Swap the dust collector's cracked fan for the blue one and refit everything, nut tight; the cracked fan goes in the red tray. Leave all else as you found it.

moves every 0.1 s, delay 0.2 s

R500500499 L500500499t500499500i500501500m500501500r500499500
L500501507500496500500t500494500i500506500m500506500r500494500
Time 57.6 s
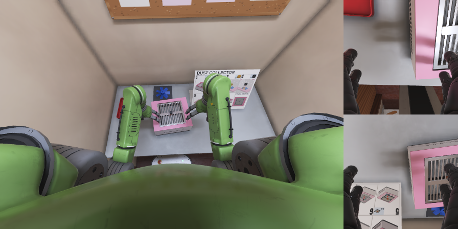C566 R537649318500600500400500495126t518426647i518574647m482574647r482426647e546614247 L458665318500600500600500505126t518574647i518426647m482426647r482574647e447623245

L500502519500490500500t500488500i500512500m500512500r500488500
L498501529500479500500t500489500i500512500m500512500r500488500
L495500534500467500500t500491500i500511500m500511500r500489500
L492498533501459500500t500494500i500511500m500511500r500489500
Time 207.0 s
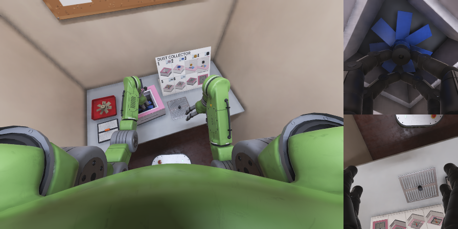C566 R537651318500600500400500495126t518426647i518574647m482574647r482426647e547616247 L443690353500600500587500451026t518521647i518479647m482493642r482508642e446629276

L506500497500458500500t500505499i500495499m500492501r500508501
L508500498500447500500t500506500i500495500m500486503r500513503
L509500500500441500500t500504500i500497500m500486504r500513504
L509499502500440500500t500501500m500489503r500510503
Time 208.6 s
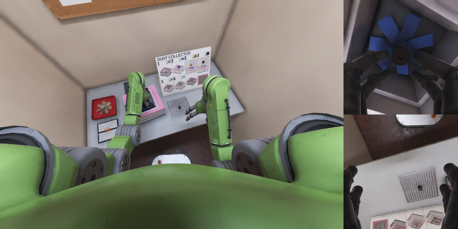C566 R537651318500600500400500495126t518426647i518574647m482574647r482426647e547616246 L447690361500600499413500549036t518526646i518474647m482475646r482525647e447633284

L491500499500439500500
L491499498500439500500
L491499496500440500500
L492499494500440500500
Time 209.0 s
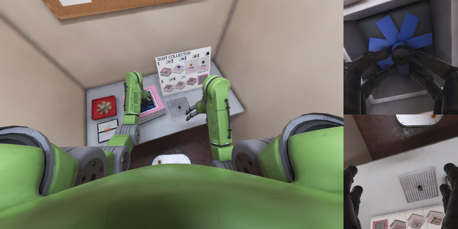C566 R537651318500600500400500495126t518426647i518574647m482574647r482426647e547616246 L443690361500600500406500465036t518526646i518474647m482475646r482525647e446635285

L494500492500440500500
L496500491500440500500
L498499490500440500500
L499499490500442500500
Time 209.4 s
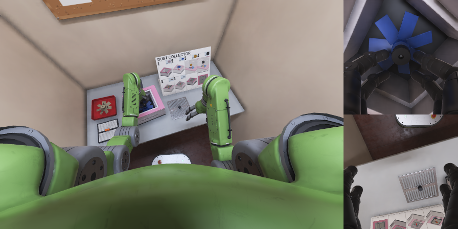C566 R537651318500600500400500495126t518426647i518574647m482574647r482426647e547616246 L441690359500600500465500406036t518526646i518474647m482475646r482525647e445636282

L500500492500451500500
L501500494500464500500
L501500496500480500500
hold
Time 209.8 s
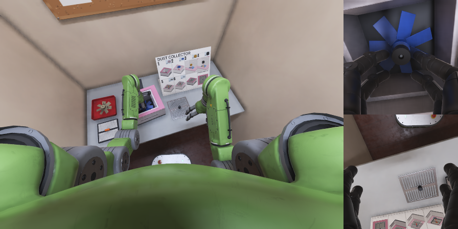C566 R537651318500600500400500495126t518426647i518574647m482574647r482426647e547616246 L441690356500600500534500406036t518526646i518474647m482475646r482525647e445638280

L500499499500499500500
hold
Lt500498500i500503500m500502500r500497500
Lt500492500i500508500m500508500r500492500
L500499499500501500500t500489500i500512500m500512500r500488500
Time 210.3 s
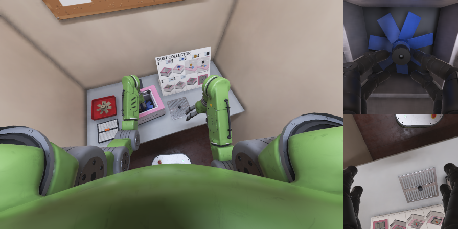C566 R537651318500600500400500495126t518426647i518574647m482574647r482426647e547616246 L441690356500600500540500408035t518526646i518475647m482475646r482525647e445638279

L500499499500502500500t500499500i500503500m500502500r500497500
L500500500500503500500t500494497i500510496m500508496r500491496
L500500500500504500500t500487494i500520491m500516492r500484492
L500500500500507500500t500482492i500525488m500522489r500478489
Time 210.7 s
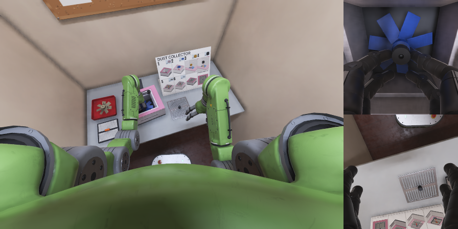C566 R537651318500600500400500495126t518426647i518574647m482574647r482426647e547616246 L441690356500600500537500407025t518521646i518480647m482483646r482516646e445638279

L500499501500515500500t500483493i500524489m500516493r500484493
L500499503500526500500t500482493i500526489m500512495r500489495
L500499505500541500500m500511496
L501499507500552500500r500489495
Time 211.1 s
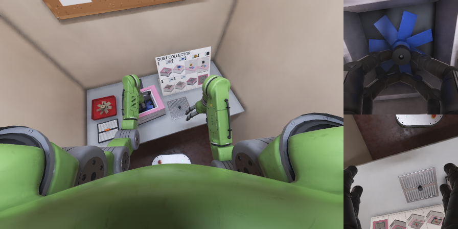C566 R537651318500600500400500495126t518426647i518574647m482574647r482426647e547616246 L441690357500600500517500401022t518519646i518482646m482494641r482505641e445638280

L503499507500557500500m500511495
L504499507500559500500
L506499506500560500500
L507499505500559499500
